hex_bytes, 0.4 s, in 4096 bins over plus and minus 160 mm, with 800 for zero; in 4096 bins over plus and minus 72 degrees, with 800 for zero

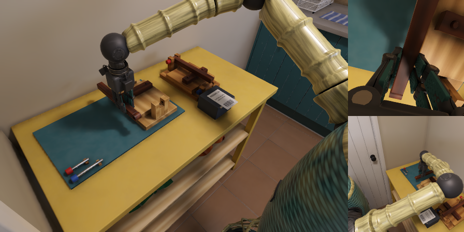R -163 550 601, 0 100 1, 71 -1 71, 26. Base. Camera 670, 3 71 70, 100 -4 0

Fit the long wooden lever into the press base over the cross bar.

83DBE66447647FC800FF1800800800
